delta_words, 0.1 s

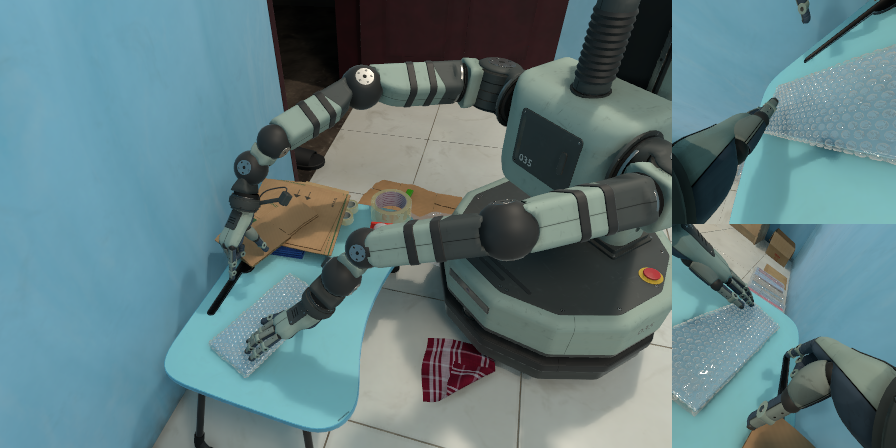R -235 729 692, 15 98 -10, -63 2 -77, 60, tips 13 -11 103, 13 88 104, 5 37 62, -8 34 55. L -136 792 532, -5 100 0, 96 5 27, 24, tips 47 -87 62, 23 -121 81, 5 -127 85, -15 -122 82. Camera 1065, -4 67 74, 100 7 0

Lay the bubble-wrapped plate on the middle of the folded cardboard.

R right 1 close 1t500500500i500500499m500500500r500500500 L right 17 up 7 away 4 cw 4 tipleft 1 open 1t500500500i500501500m499498500r500500500
